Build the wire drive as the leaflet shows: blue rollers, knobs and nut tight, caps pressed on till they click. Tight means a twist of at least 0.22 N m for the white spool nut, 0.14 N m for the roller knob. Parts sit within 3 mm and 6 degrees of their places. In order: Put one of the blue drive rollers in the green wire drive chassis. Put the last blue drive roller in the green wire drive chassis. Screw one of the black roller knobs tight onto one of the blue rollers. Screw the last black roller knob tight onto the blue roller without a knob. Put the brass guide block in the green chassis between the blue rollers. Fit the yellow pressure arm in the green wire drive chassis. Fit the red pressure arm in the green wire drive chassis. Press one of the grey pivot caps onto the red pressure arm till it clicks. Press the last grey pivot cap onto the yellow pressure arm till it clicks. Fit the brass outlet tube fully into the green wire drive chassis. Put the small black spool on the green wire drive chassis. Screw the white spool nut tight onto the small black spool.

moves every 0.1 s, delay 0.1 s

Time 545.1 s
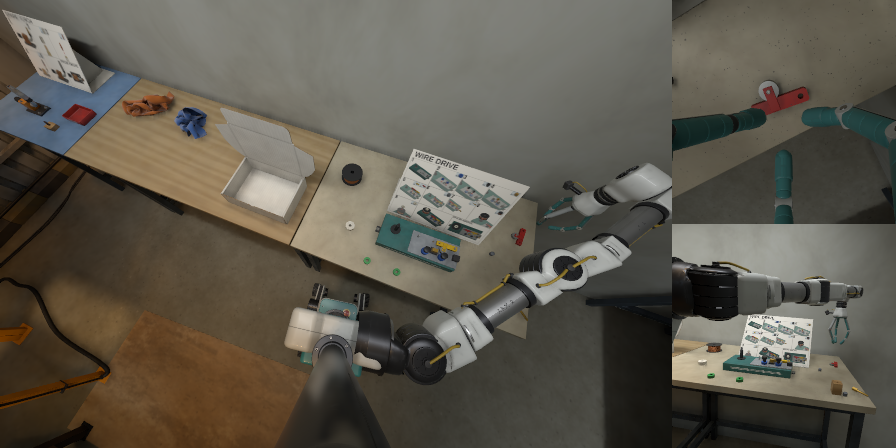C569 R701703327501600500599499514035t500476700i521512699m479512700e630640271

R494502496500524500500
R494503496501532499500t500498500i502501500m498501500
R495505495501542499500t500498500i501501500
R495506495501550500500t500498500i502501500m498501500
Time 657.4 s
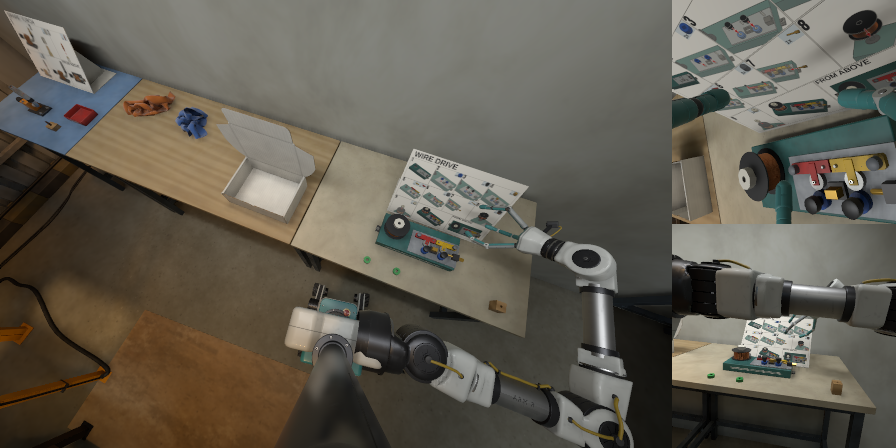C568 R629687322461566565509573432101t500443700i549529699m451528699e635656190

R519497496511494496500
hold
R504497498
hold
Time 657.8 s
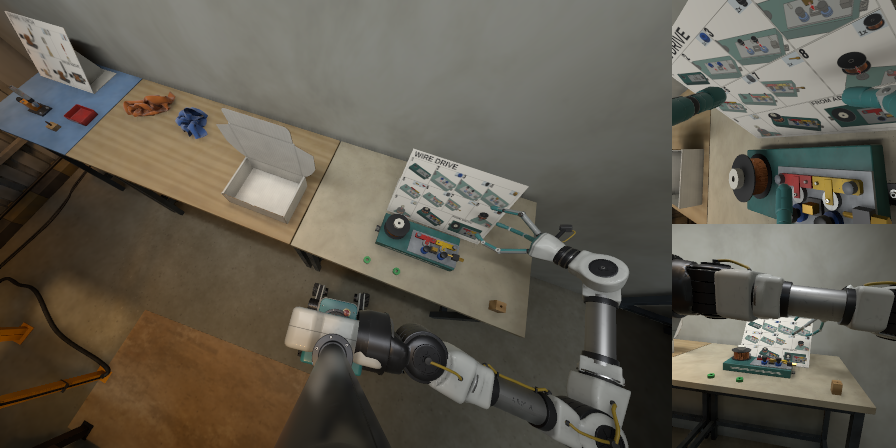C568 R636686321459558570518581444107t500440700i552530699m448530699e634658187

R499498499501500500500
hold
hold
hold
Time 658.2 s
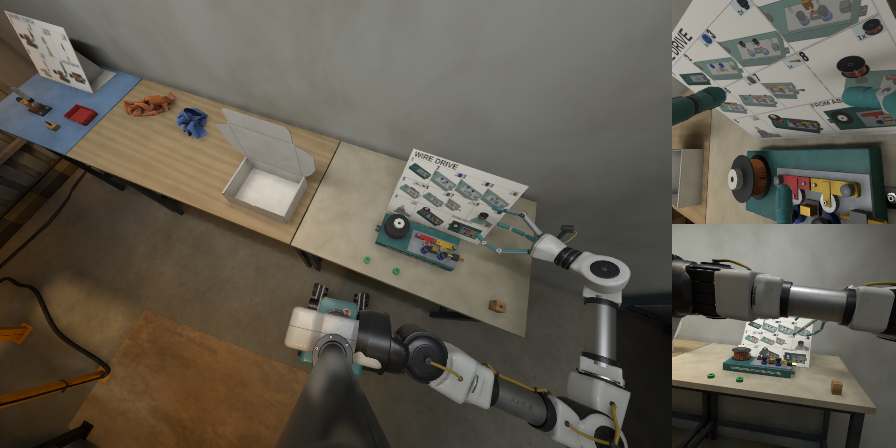C568 R637686321459557571518581445108t500440700i552530699m448530699e633658187

hold
hold
hold
R498498499
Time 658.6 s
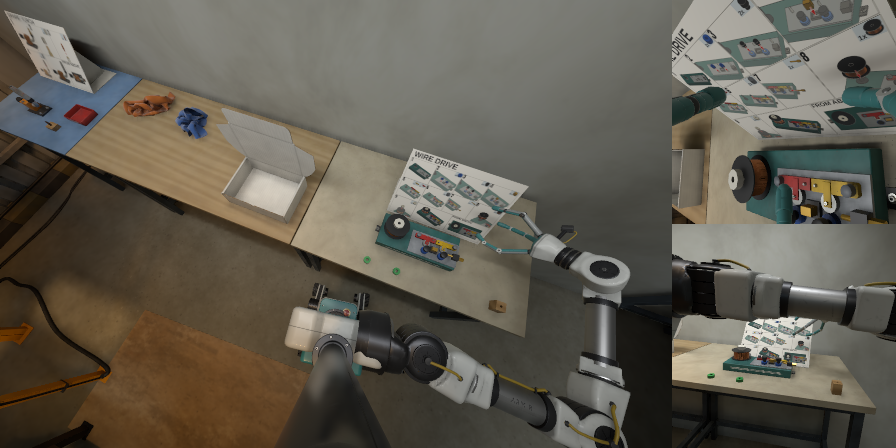C568 R636686321459557571518581445108t500440700i552530699m448530699e633658187

hold
hold
hold
hold
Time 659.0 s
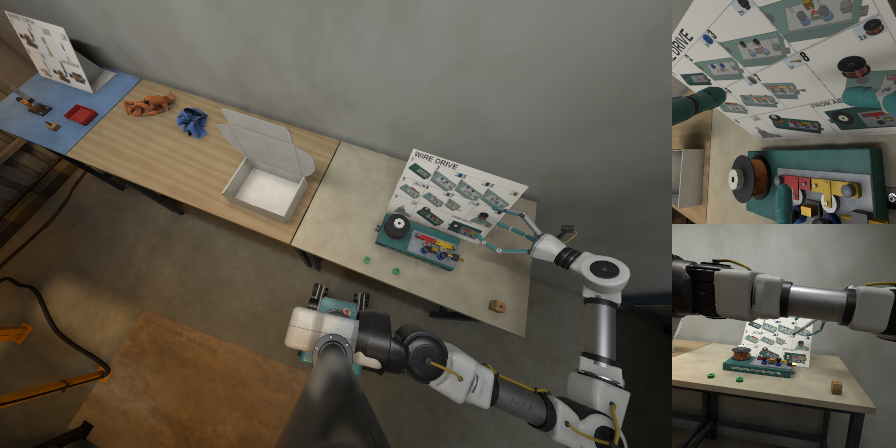C568 R636686321459557571518581445108t500440700i552530699m448530699e633658187

done
